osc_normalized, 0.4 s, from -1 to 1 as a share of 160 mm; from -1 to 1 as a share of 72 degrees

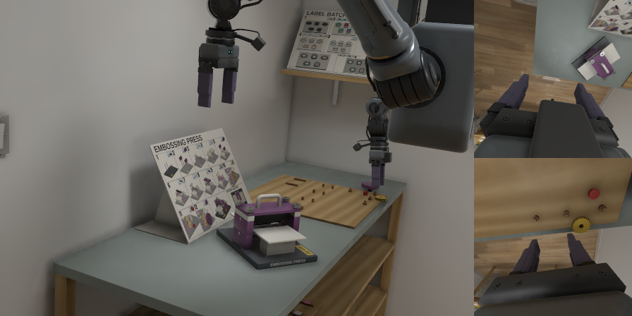R 252 -630 939, -15 14 -98, -1 -99 -14, 56. L 432 315 1300, 0 0 -100, 0 -100 0, 94. Base. Camera -181 1391 1459, 44 -87 -23, -88 -47 8

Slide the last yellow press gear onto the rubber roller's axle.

[-0.053, -0.320, -0.099, -0.085, 0.079, -0.063, -0.18, 0.000, 0.000, 0.000, 0.000, 0.000, 0.000, -1.00, 0.000, 0.000, 0.000]
